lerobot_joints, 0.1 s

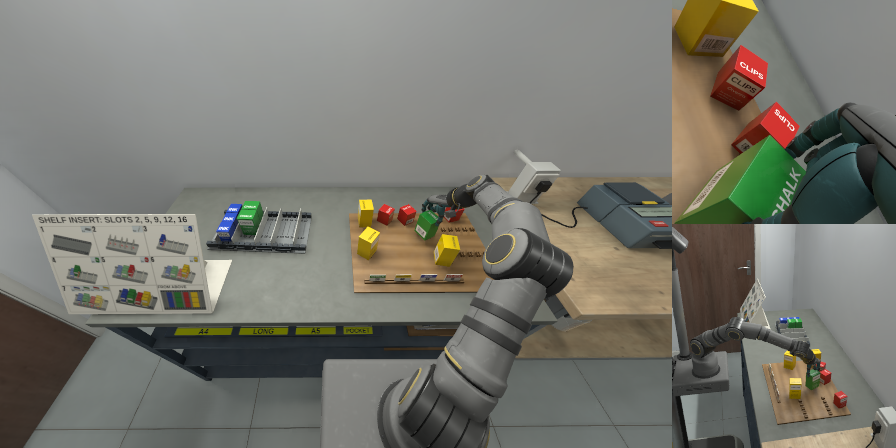R joints 42 49 27 66 14 46 -63, 607 -173 112, 0 0 -100, 89 45 1, 35, tips 13 6 105, 13 70 105, 5 37 54. Torso joints 558. Base. Head 0 46. Camera 21 157 682, 70 0 -72, 0 -100 0
{"j1.pos": 42.4, "j2.pos": 48.9, "j3.pos": 26.7, "j4.pos": 66.0, "j5.pos": 13.9, "j6.pos": 46.3, "j7.pos": -62.7, "grip.pos": 44, "thumb_x.pos": 12.6, "thumb_y.pos": 5.6, "thumb_z.pos": 104.7, "index_x.pos": 12.7, "index_y.pos": 70.2, "index_z.pos": 105.5, "middle_x.pos": 5.4, "middle_y.pos": 36.7, "middle_z.pos": 54.4, "t1.pos": 558.0, "forward.pos": 0.0, "left.pos": 0.0, "turn_left.pos": 0.0, "pan.pos": 0.0, "tilt.pos": 45.9}

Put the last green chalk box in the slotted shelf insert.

{"j1.pos": 36.8, "j2.pos": 37.4, "j3.pos": 20.9, "j4.pos": 74.3, "j5.pos": 13.4, "j6.pos": 40.0, "j7.pos": -44.2, "grip.pos": 25, "thumb_x.pos": 13.7, "thumb_y.pos": 23.4, "thumb_z.pos": 103.5, "index_x.pos": 13.8, "index_y.pos": 54.3, "index_z.pos": 103.9, "middle_x.pos": 5.4, "middle_y.pos": 37.7, "middle_z.pos": 52.4, "t1.pos": 558.0, "forward.pos": 0.0, "left.pos": -0.1, "turn_left.pos": 0.0, "pan.pos": -0.1, "tilt.pos": 45.9}
